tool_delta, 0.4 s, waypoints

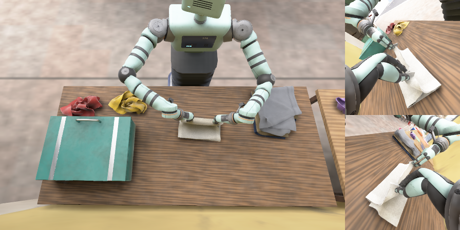R 75 1024 334, 0 100 4, 100 0 -5, 0, tips 17 37 104, 16 50 104, 3 41 106. L 251 1024 319, -1 100 4, 100 1 -6, 0, tips 12 -33 105, 18 -47 105, 2 -44 107. Base. Camera 1135, -1 94 33, 100 1 0

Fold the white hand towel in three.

R470499530501510501500t501531481i501482492m501487492 L467500530500500500500t505464478i498521489m503516491 B500500500
